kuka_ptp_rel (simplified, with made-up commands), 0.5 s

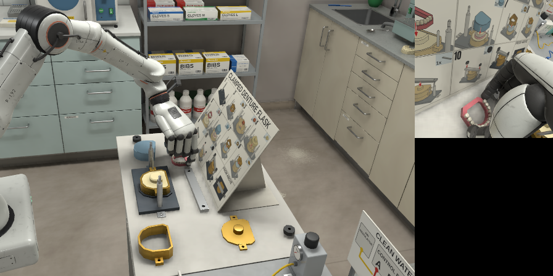R joints -30 41 86 -63 77 98, 660 193 24, 0 0 -100, 39 -92 0, 34, tips 21 28 176, 21 105 178, 9 61 100, -14 57 89, -30 56 80. Torso joints 522. Base. Camera 225 -909 824, 37 77 -52, 91 -40 6

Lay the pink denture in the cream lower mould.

PTP_REL {A1 0.48, A2 -9.99, A3 3.74, A4 -0.82, A5 6.44, A6 -6.91}
GRIP(19.2)
SET_middle({middle_x 0.0, middle_y -0.5, middle_z -5.1})
SET_ring({ring_x 0.2, ring_y 0.9, ring_z -5.1})
SET_little({little_x -0.4, little_y 1.2, little_z -3.9})
